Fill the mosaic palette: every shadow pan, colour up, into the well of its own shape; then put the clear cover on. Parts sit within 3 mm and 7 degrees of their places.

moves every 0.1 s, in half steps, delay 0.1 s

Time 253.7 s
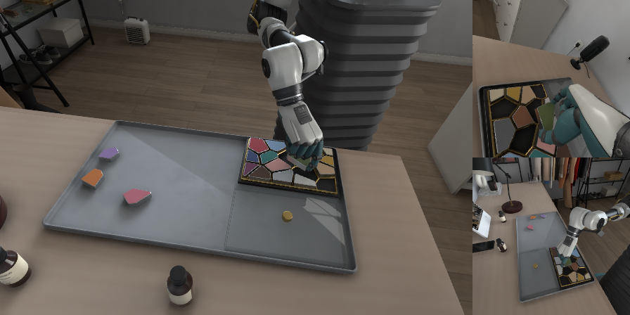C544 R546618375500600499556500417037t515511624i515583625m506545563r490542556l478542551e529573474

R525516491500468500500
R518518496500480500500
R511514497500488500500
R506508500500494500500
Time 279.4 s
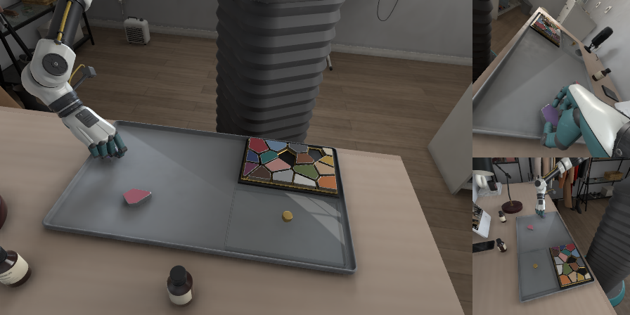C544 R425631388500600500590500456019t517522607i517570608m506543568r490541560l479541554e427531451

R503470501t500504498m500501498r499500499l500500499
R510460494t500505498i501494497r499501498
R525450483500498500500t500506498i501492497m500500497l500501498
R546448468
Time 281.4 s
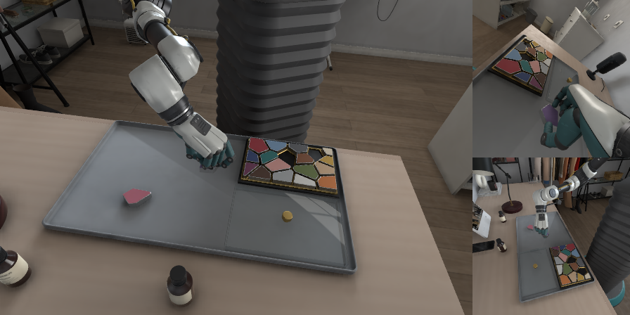C544 R494618368499600500594501466020t517522607i517570608m506545563r490543556l478542551e451560450

R584498534500496500500
R571498532500496500500
R557496529
R540498523500498500500
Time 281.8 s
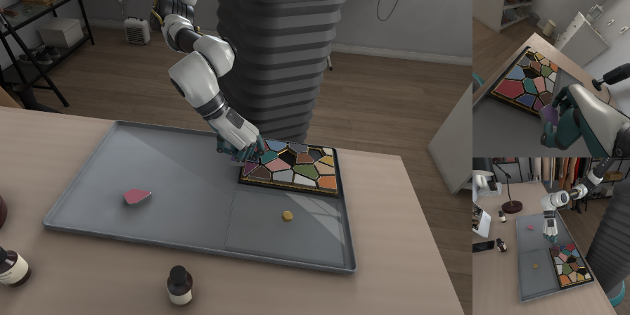C544 R510618374500600500595500469020t517522607i517570608m506545563r490543556l478542551e464568456

R525498515
R514498508
hold
hold
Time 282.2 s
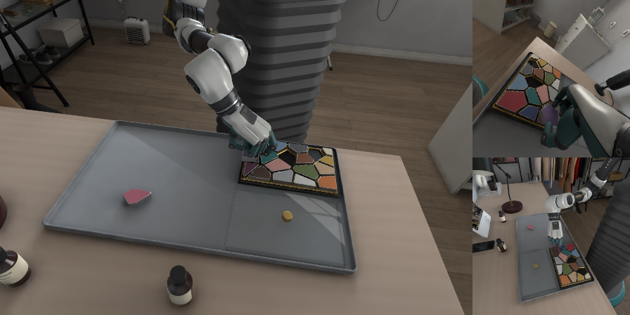C544 R516618378500600500595500470020t517522607i517570608m506545563r490543556l478542551e470571458

hold
hold
hold
R501500502
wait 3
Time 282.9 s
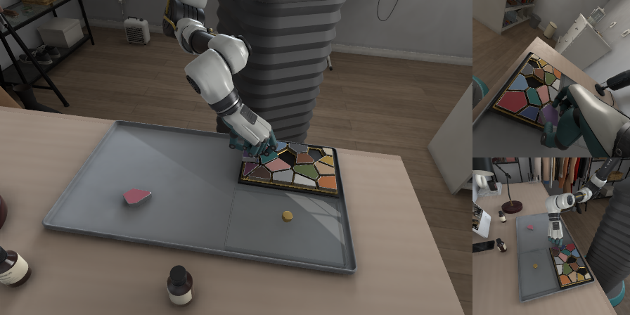C544 R516618378500600500595500470020t517522607i517570608m506545563r490543556l478542551e470571459

B500500501
B499499507
B496496519
B492492533
B489489546
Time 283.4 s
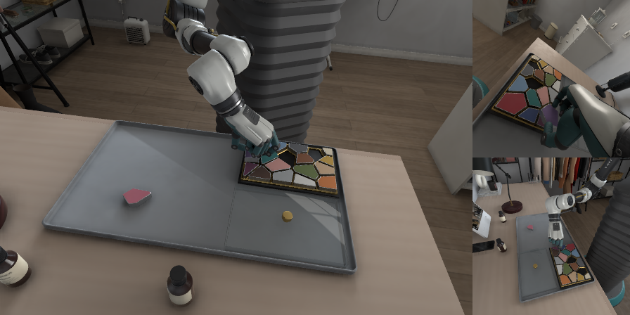C544 R518618377500600500596500472020t517522607i517570608m506545563r490543556l478542551e470571457

B487486556
B486484564
B485483572
B484482576
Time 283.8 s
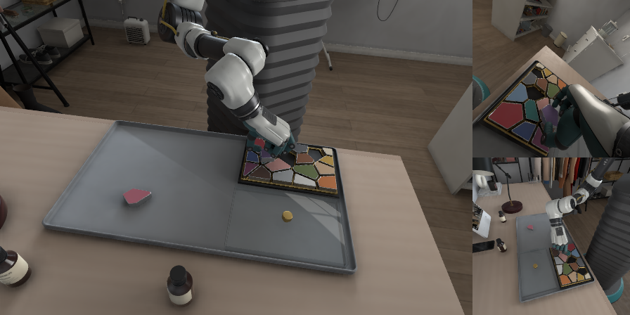C544 R528618378500600500599500487020t517522607i517570608m506545563r490543556l478542551e468571449

B484481578
B484482575
B485483572
B486485566
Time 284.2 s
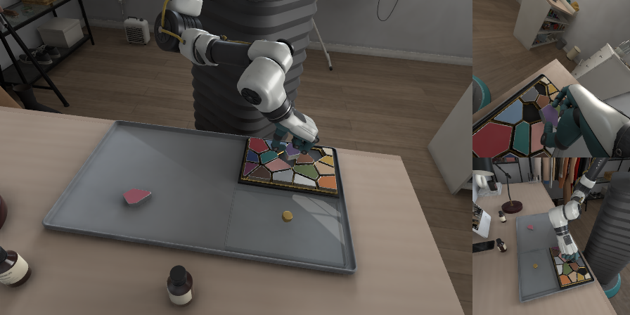C544 R543618382500600500600500510020t517522607i517570608m506545563r490543556l478542551e469571438

B488487556
B490489545
B493492532
B496496520
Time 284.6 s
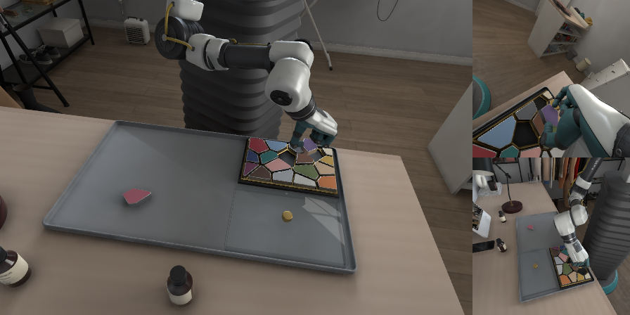C544 R554618386500600500596500526020t517522607i517570608m506545563r490543556l478542551e472571429

hold
hold
hold
hold
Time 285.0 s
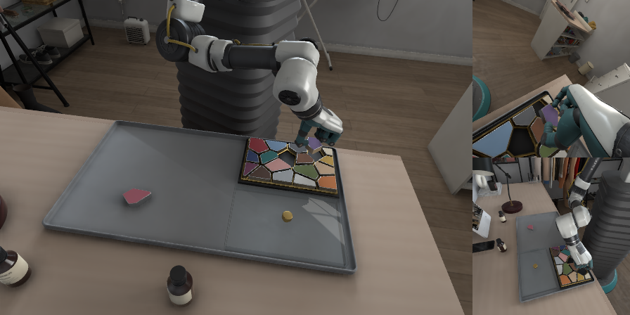C544 R556618388500600500595500530020t517522607i517570608m506545563r490543556l478542551e473571428

hold
R513514511
R527530520
R528532524
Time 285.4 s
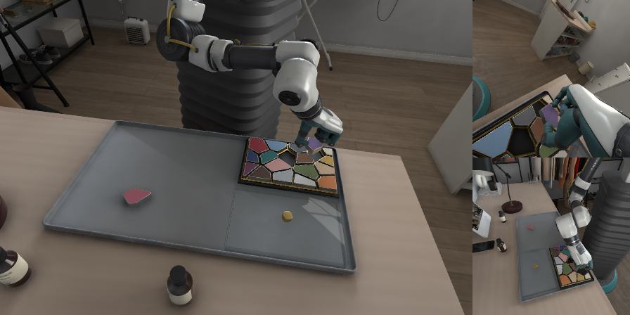C544 R557619388500600500596500530020t517522607i517570608m506545563r490543556l478542551e473572428

R519522515
R509510509
hold
R500498500
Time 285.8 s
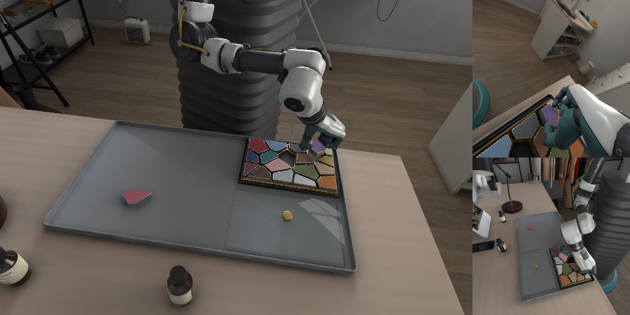C544 R561624391500600500595500530020t517522607i517570608m506545563r490543556l478542551e479574434

hold
hold
R502506504500498500500
R502514504
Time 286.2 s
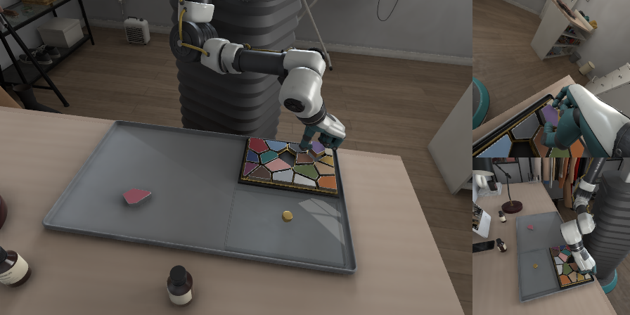C544 R561624391500600500595500530020t517522607i517570608m506545563r490543556l478542551e479574434

R502518504
R502514502
R502510502
R502506500
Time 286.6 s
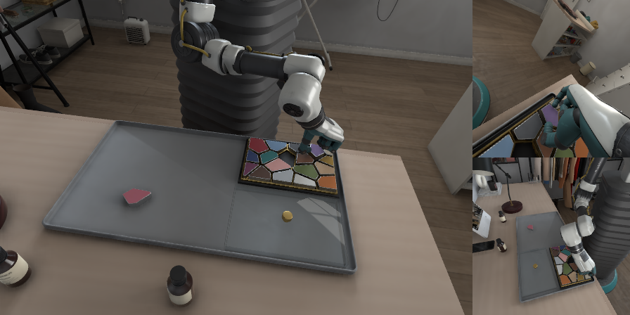C544 R561628391500600500595500531020t517522607i517570608m506545563r490543556l478542551e480574434

hold
R500502502t500505498i501494498
R500500502t500502499i500498499
R500500502502500502500t500499500i500501500
Rt500497500i500502500
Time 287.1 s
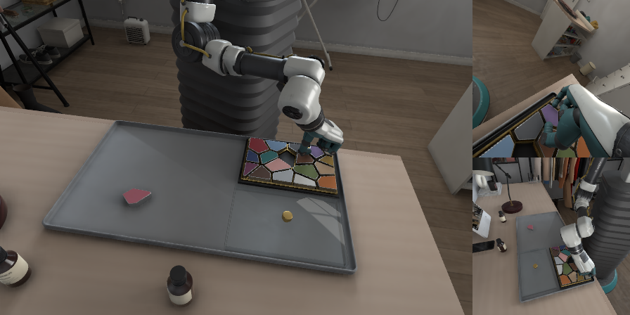C544 R561629391500600500595500531020t517522607i517570608m506545563r490543556l478542551e480574434

Ri500502500
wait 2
Ri500502501
hold
Ri499502501
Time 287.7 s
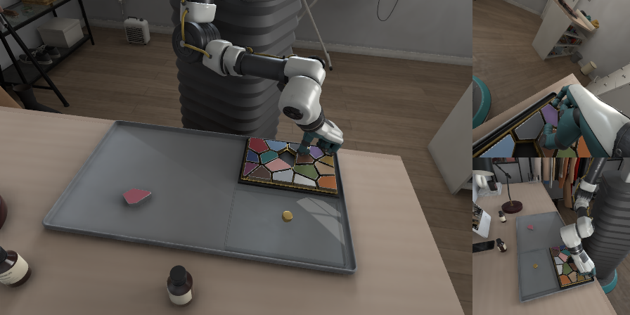C544 R561629392500600501595500531024t517520607i517572608m506545563r490543556l478542551e481574434

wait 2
R502492500
R500484500t499496501i499507501m500499502r500499501l500499501
R486476495498494500500t499497500i499506500m500499505r500498504l500500503
R467470490498488500500i500503499m500498507l500499504
R441472482500482500500m500499507r500498504l501498506
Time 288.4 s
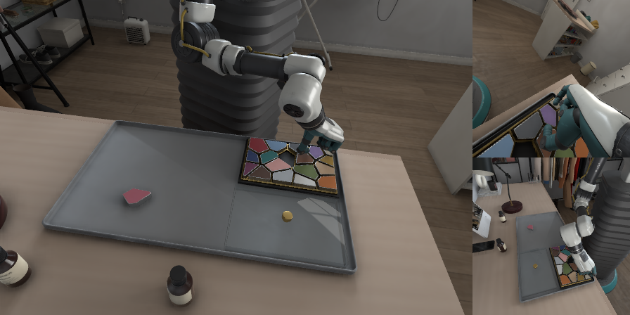C544 R560627391500600500595500532029t516517607i516577608m506544565r490542558l478541552e479574433

R423476475502476500500m500500506r500499505
R408484468500470500500i500499500l500500502
R398488465500466500500r500501503l500500502
R394494467500466500500m500500501r500500502
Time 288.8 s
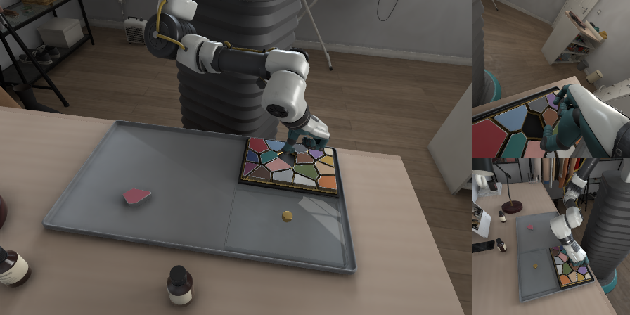C544 R546622386500600500589500546029t516517607i516577607m506543573r490540564l478540558e465567422

R394496465502466500500
R394498465502466500500r500500501
R394496463500466500500
R394498465500466500500
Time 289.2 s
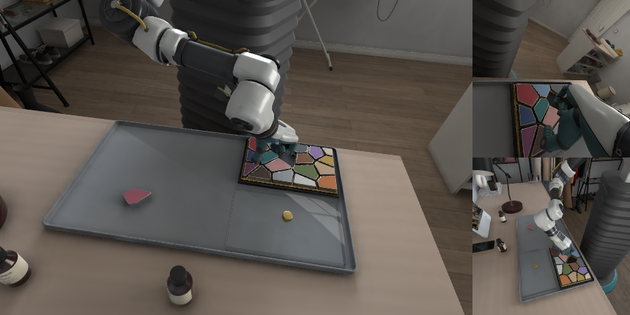C544 R525622379500600500576500565028t516517607i516577608m506543574r490540566l478540559e449551408

R394498465500466502500
R394498465502466502500
R394496465502466500500
R392496463500464500500
